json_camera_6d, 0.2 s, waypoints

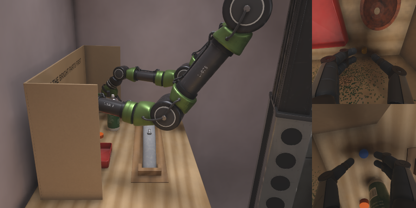R -256 29 1466, -3 87 49, 100 4 0, 46, tips 0 -32 145, 12 31 146, -12 31 146. L -331 209 956, -15 92 36, -14 34 -93, 34, tips 0 26 146, 12 -25 147, -12 -25 147. Base. Camera 609, 4 -94 -35
{"right": {"position": [-0.256, 0.029, 1.466], "rotation": [0.019, -0.492, 0.870, 0.999, 0.036, -0.001], "gripper": 0.046, "thumb": [0.000, -0.032, 0.145], "index": [0.012, 0.031, 0.146], "middle": [-0.012, 0.031, 0.146]}, "left": {"position": [-0.331, 0.209, 0.956], "rotation": [0.979, 0.192, -0.073, -0.137, 0.345, -0.929], "gripper": 0.034, "thumb": [0.000, 0.026, 0.146], "index": [0.012, -0.025, 0.147], "middle": [-0.012, -0.025, 0.147]}, "base": [0.000, 0.000, 0.000]}

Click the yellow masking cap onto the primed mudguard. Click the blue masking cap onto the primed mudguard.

{"right": {"position": [-0.259, 0.028, 1.465], "rotation": [0.019, -0.492, 0.870, 0.999, 0.040, 0.000], "gripper": 0.046, "thumb": [0.000, -0.033, 0.145], "index": [0.012, 0.031, 0.146], "middle": [-0.012, 0.031, 0.146]}, "left": {"position": [-0.330, 0.209, 0.956], "rotation": [0.979, 0.192, -0.073, -0.137, 0.345, -0.929], "gripper": 0.034, "thumb": [0.000, 0.026, 0.146], "index": [0.012, -0.025, 0.147], "middle": [-0.012, -0.025, 0.147]}, "base": [0.000, 0.000, 0.000]}
